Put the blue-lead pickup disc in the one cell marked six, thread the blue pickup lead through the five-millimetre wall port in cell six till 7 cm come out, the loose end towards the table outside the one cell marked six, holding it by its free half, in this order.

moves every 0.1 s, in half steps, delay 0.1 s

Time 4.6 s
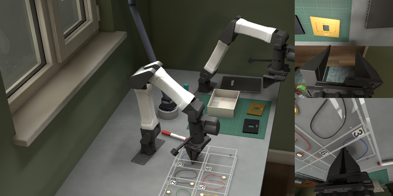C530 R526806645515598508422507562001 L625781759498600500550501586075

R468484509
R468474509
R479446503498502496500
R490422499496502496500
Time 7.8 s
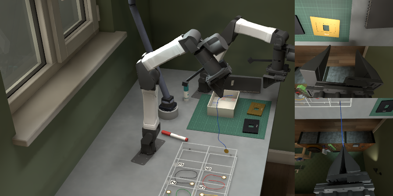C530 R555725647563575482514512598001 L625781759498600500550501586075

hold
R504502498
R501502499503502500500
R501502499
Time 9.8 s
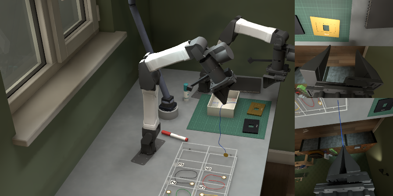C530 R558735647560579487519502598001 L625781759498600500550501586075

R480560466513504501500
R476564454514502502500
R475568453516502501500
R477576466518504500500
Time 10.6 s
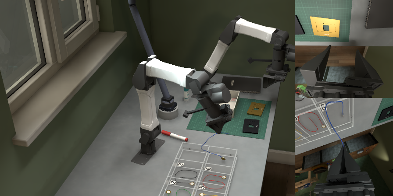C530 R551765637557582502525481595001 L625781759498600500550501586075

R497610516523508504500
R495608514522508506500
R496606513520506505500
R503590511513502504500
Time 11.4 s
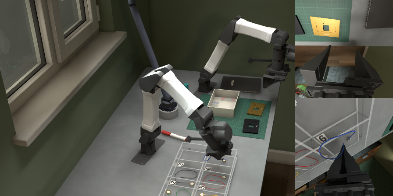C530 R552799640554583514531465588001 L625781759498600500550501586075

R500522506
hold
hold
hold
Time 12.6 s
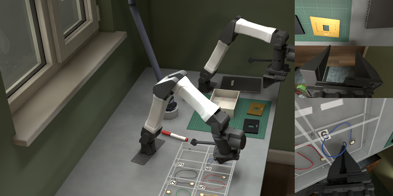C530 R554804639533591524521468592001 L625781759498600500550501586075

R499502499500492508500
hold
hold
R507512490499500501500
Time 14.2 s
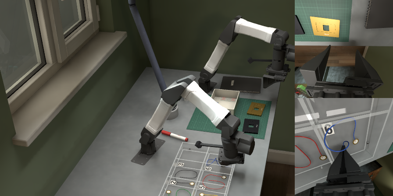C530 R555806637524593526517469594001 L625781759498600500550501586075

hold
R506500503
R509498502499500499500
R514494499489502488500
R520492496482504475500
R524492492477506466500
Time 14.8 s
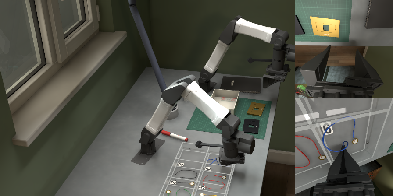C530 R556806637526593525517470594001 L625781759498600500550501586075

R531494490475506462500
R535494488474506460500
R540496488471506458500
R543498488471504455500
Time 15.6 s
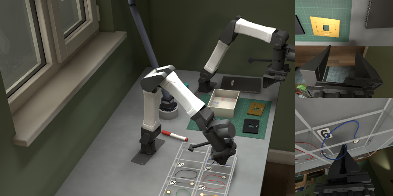C530 R556804637557582499519488597001 L625781759498600500550501586075

R531498493491498486500
R520492499494498492500
R522492496495498493500
R526494492
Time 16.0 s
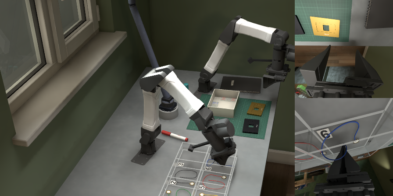C530 R556803637557582498519489597001 L625781759498600500550501586075

R528494493
hold
hold
hold
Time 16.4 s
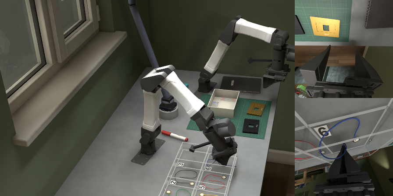C530 R558803637558581497519490598001 L625781759498600500550501586075

R514490496495502493500
R517486496494504492500
R519488493494504492500
R519494493495504493500
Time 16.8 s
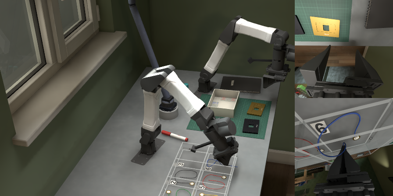C530 R560802636560580495520491598001 L625781759498600500550501586075

R521496492
R519498493497502497500
R515500495
hold
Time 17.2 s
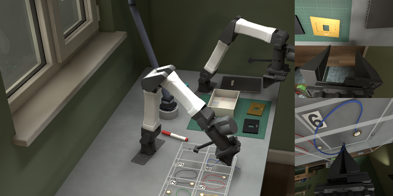C530 R563802635562578492521493597001 L625781759498600500550501586075

hold
hold
R511496497497500497514
hold
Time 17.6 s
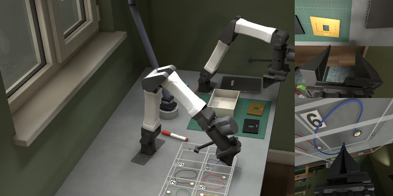C530 R563802635562578492521493597001 L625781759498600500550501586075

hold
hold
R501486496500502508500
R494464495503502524500
R495446493503502535503
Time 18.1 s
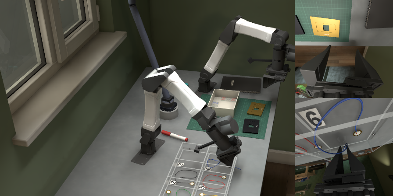C530 R563801635561579492521493597015 L625781759498600500550501586075

R503446494503502538500
R518464495503504538500
R538486494503504538500
R552502493503504538500
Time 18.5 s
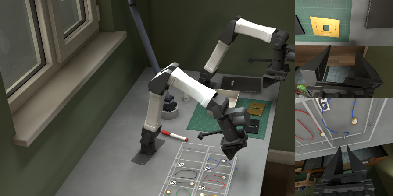C530 R564791634541591493525496597018 L625781759498600500550501586075

R549516493503502538500
R530534497503502538500
R507556501503502535503
R493556505503502527500
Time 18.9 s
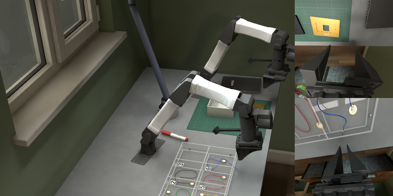C530 R573793632519598494527501596018 L625781759498600500550501586075

R494534503502502515500
hold
hold
hold
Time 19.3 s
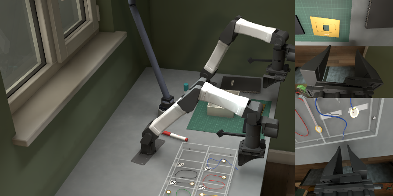C530 R573800632508600495528502596021 L625781759498600500550501586075

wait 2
R485526502506500508500
R473544503512502514500
R471552506512500514500
R477546501509500511500
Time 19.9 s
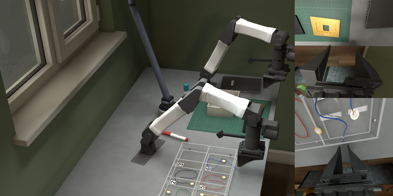C530 R571803632505600498528500596021 L625781759498600500550501586075

R484532499
hold
hold
R496512499503500503497
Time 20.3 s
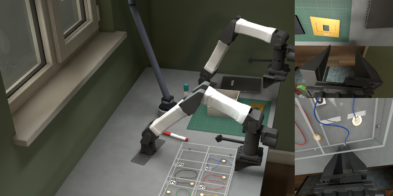C530 R568807632501600501528498596021 L625781759498600500550501586075

R496512499503500503496
R497510500501500501497
hold
R497510500501500501497
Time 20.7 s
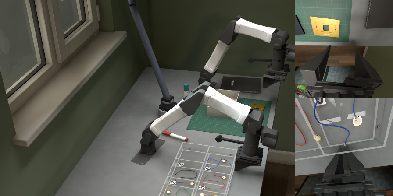C530 R568808632501600502528498596015 L625781759498600500550501586075

hold
R496508499501500501497
hold
R496508502503500503497
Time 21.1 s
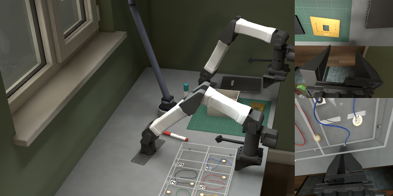C530 R568808632501600502528498596008 L625781759498600500550501586075

hold
R497506497500500503497
R497506497
hold
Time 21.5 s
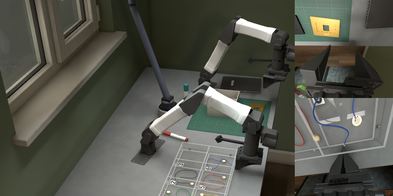C530 R568808633501600502528497596000 L625781759498600500550501586075

hold
R511498499
R527492500497500503500
R538492494496500499500
R542498492496500496500
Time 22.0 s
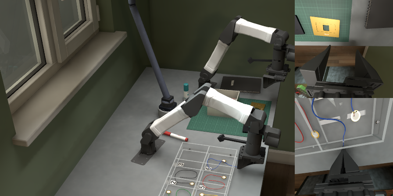C530 R572807632501600501528498596000 L625781759498600500550501586075

R549504490498500490500
R558506490498500487500
R558506490499500486500
R552506490498500487500
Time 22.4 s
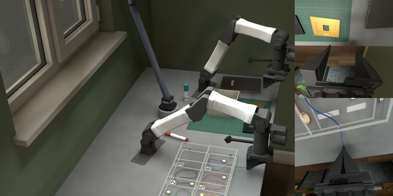C530 R582806629510599499528499596000 L625781759498600500550501586075

R531508496498500493500
hold
hold
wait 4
R503508503503500500535
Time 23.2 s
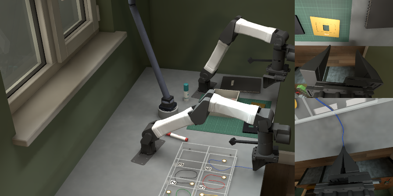C530 R587806628515599497528499596000 L625781759498600500550501586075

hold
R506508505501500501500
hold
hold
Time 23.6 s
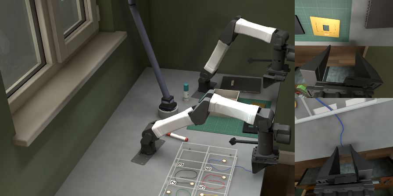C530 R587806628515599498528498596035 L625781759498600500550501586075

R499478501500500500500
R496434504500500497500
R493404502498502493500
R490390496495502488500
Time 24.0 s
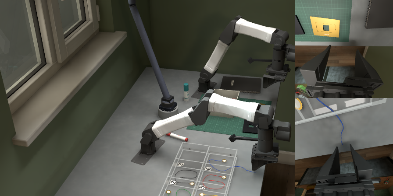C530 R587802628515599498528498596035 L625781759498600500550501586075

R491386498493502483500
R490384499493502483500
R491408498495502485500
R494446497
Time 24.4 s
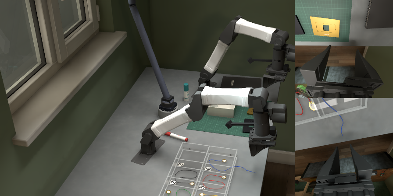C530 R585782628523597495528499596035 L625781759498600500550501586075

hold
hold
hold
hold
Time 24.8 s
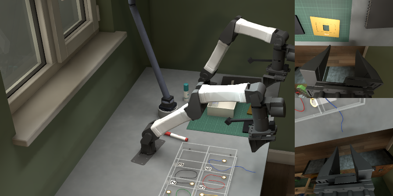C530 R585778628526596493529499596035 L625781759498600500550501586075

hold
hold
hold
R490488502
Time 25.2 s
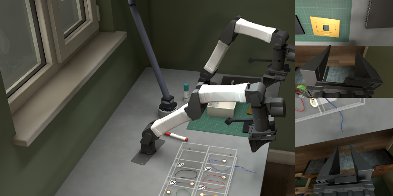C530 R585778628526596493529499596035 L625781759498600500550501586075

hold
hold
hold
hold
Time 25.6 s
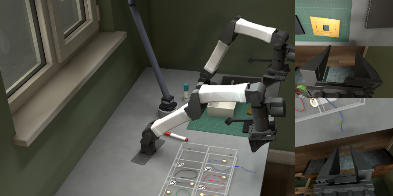C530 R585778628526596493529499596035 L625781759498600500550501586075

done
